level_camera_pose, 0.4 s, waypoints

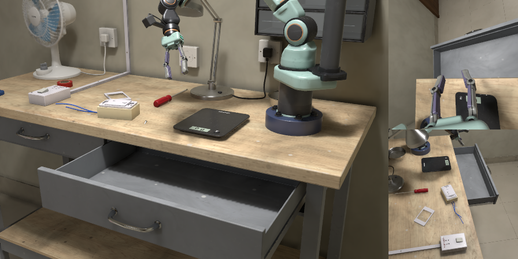R -47 256 1135, 13 77 -63, -89 37 27, 36. Camera 617, 0 35 94, 100 0 0
R488564534513577437411537527036

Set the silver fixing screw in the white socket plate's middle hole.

R500582548483552416405514528036
